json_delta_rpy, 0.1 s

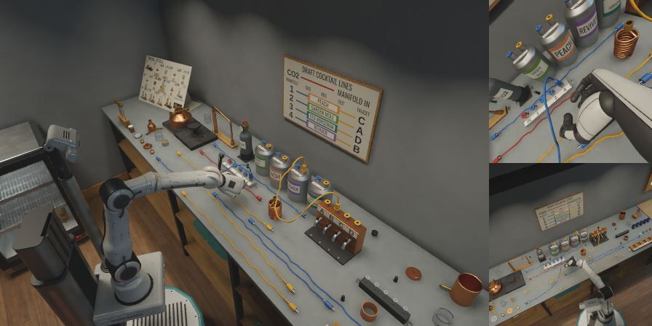R 593 392 904, -5 84 -55, 84 -26 -47, 18, tips 25 39 155, 24 95 157, 9 62 105, -14 57 94, -30 55 85. Base. Camera 446 -939 2029, 13 78 -61, 98 -21 -6

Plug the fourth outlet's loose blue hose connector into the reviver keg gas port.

{"arm": {"position": {"x": -13.0, "y": 2.8, "z": 0.7}, "rotation": {"roll": -0.7, "pitch": 3.3, "yaw": -2.6}}}
